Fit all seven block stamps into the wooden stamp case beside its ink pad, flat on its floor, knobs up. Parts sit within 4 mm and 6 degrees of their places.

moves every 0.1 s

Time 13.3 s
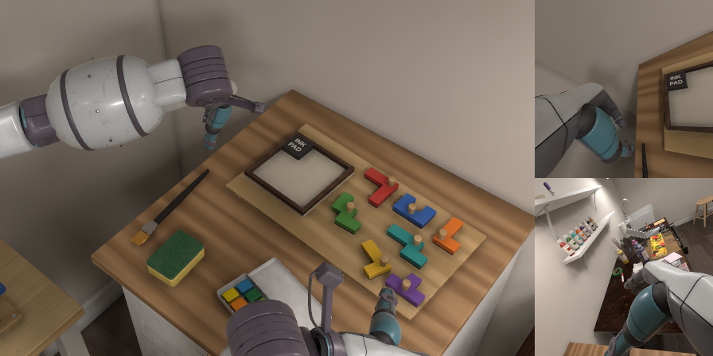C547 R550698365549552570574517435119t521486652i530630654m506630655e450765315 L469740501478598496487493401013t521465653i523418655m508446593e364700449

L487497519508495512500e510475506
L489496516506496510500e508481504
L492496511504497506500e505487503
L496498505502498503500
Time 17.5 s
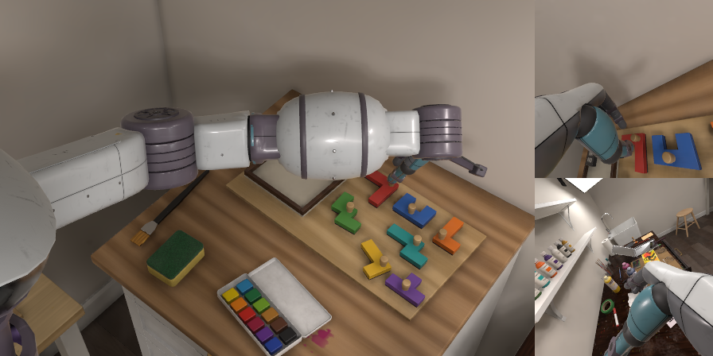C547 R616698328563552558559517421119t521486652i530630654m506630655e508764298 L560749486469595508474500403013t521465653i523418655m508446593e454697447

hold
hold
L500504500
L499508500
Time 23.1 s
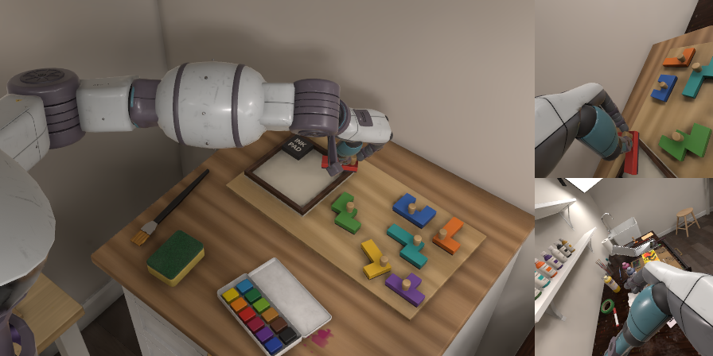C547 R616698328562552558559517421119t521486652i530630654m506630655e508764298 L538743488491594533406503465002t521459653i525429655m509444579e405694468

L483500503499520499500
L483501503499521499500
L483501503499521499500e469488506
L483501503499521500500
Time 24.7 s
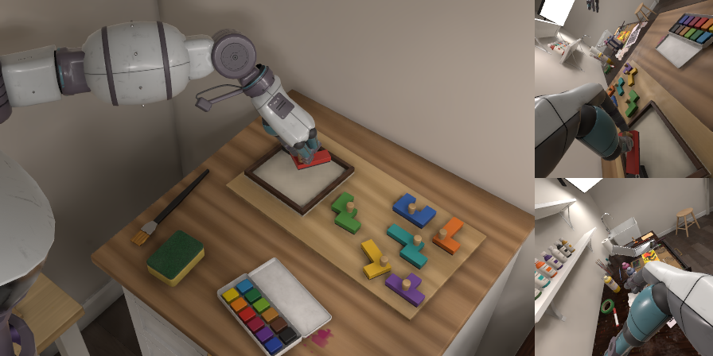C547 R615698328562552558559517421119t521486652i530630654m506630655e508764298 L513745492529593521430505572002t522459653i525429655m509444578e375686471

L485504504499521500500e506502500
L485503504499521500500e508502501
L484504503499521501500e509503501
L484503504499521501500e511502501
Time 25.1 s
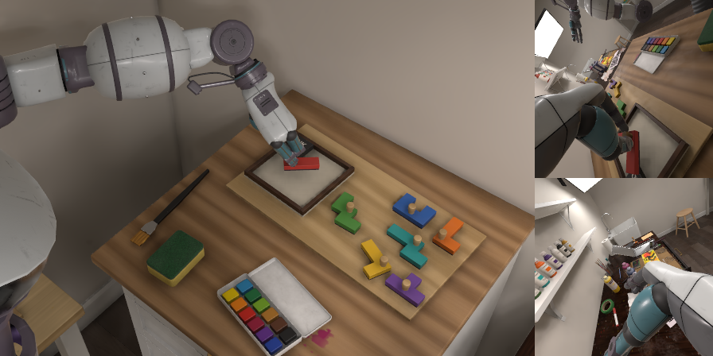C547 R616699328562552558559517421119t521486652i530630654m506630655e508765298 L506747492534593512454505589002t522459653i525429655m509444578e376688471

L485502505500521501500e513500501
L485503504500521500500e514499501
L486504503499521501500
L485503504499521501500
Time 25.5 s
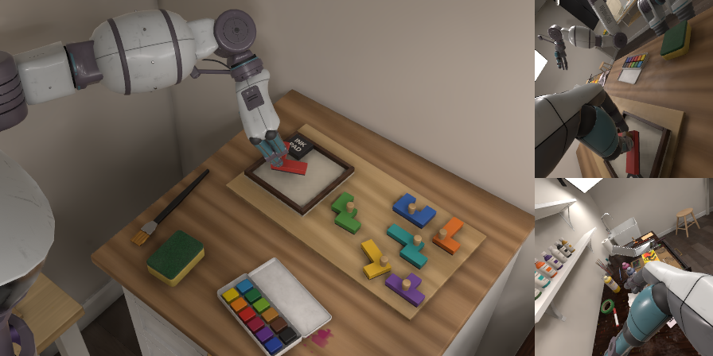C547 R615698328563552558559517421119t521486652i530630654m506630655e508764298 L500747494537593502481506598002t522459653i525429655m509444578e381688471

L485504504500521501500
L485505504500521501500
L487504504500519501500
L489503503500517501500
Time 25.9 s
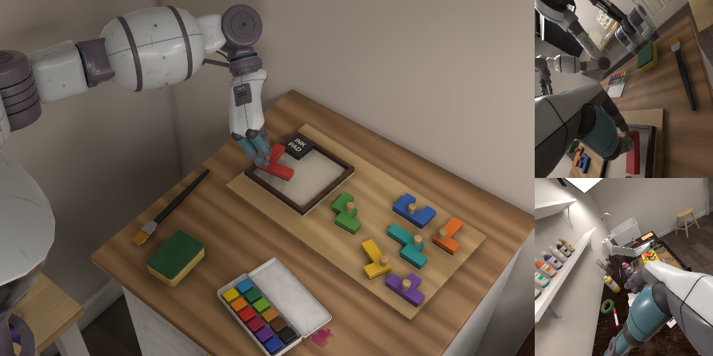C547 R616698328563552558559517421119t521486652i530630654m506630655e508764298 L495749494536593492509505599002t522459653i525429655m509444578e386688471

L491503502500513501500
L493503502500510501500
L495503502500507501500
L498503501500504501500
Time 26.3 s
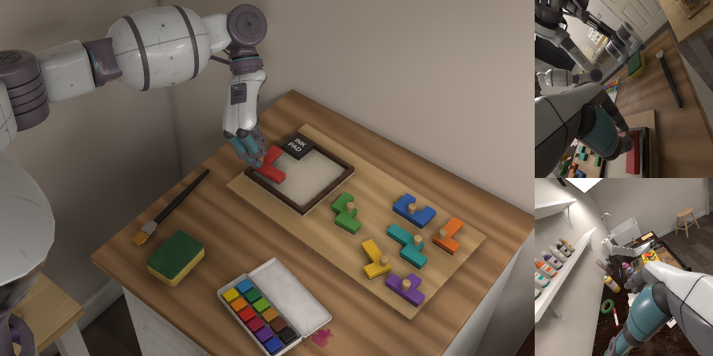C547 R616698328563552558559517421119t521486652i530630654m506630655e508764298 L492750495534593487521505598002t522459653i525429655m509444578e390688471

L499502500500502501500
hold
hold
hold
L500501501500503501500e506495502
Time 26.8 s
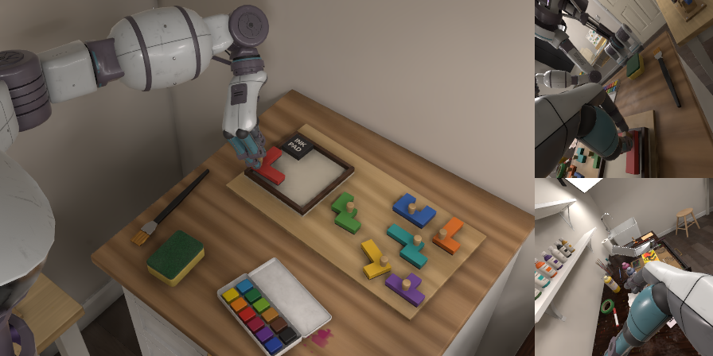C547 R616698328563552558559517421119t521486652i530630654m506630655e508764298 L492751495534593487522506597002t522459653i525429655m509444578e391688471

L501501501501505502500
L502501501501505502500
L501502500
L500504500
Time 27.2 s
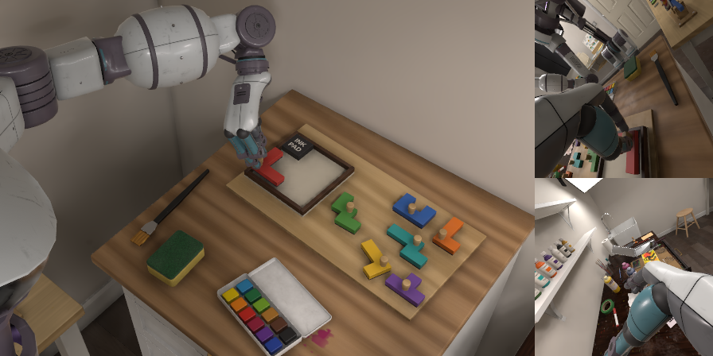C547 R616698328563552558559517421119t521486652i530630654m506630655e508765298 L492751495531594486528505596002t522459653i525429655m509444578e394686472

L499505500
L498506500
L497506500
L497506500
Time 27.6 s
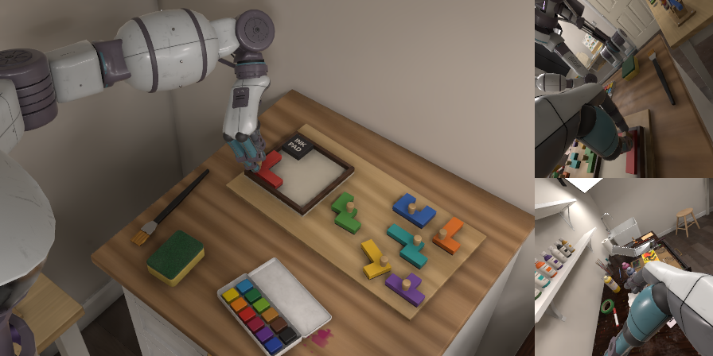C547 R616698328563552558559517421119t521486652i530630654m506630655e508765298 L491754495531594486528505596002t522459653i525429655m509444578e394687472

L499504500500499499500
hold
hold
Lt501494498i501506498
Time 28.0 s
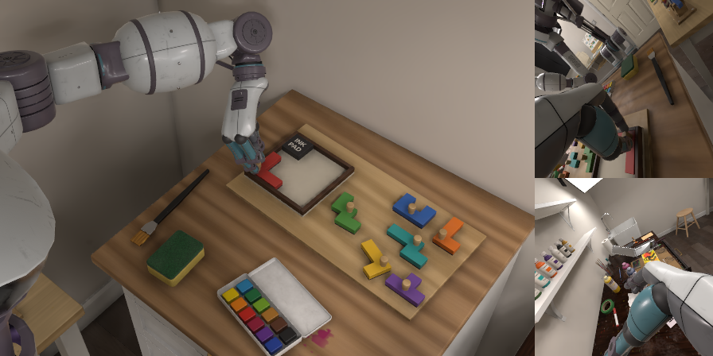C547 R616698328563552558559517421119t521486652i530630654m506630655e508765298 L491755495532594486527505596002t522459653i525429655m509444578e393688471

L500501500t500498499i500502499
Lt500501500i500499500
hold
L500501500t500501500i500499500
Lt500501500i500499500
Lt501503500i500497500
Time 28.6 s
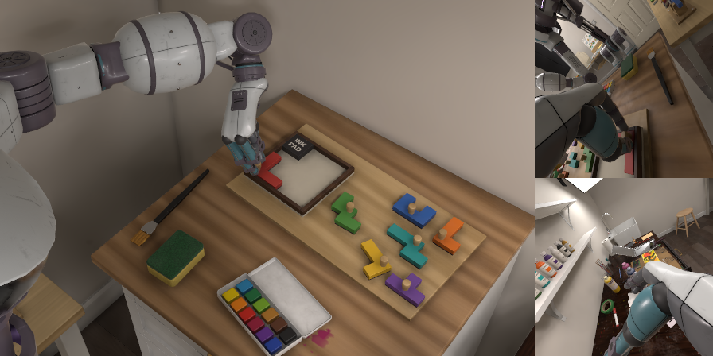C547 R616698328563552558559517421119t521486652i530630654m506630655e508765298 L491755495532594486527505596005t522461653i524427655m509444578e393688471

Lt500506500i499492500m500502503
Lt500507500m500501505
Lt500507500m500501510
Lt500502500
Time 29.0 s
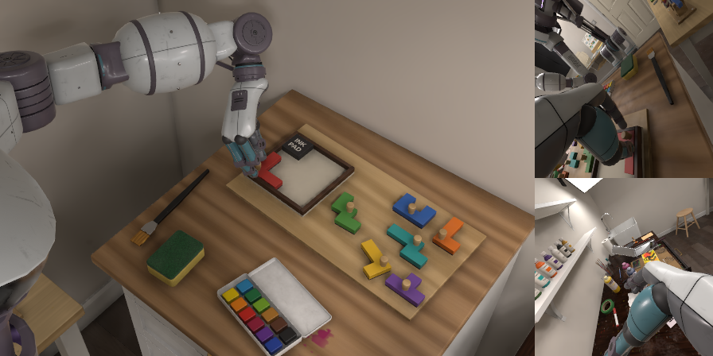C547 R616698328563552558559517421119t521486652i530630654m506630655e508765298 L491755495532594486527505596015t522468653i524419655m509446586e393688471

L500497500t500498500m500500505
L500493500i499499500m500500503
L500487500m500500503
L501484499
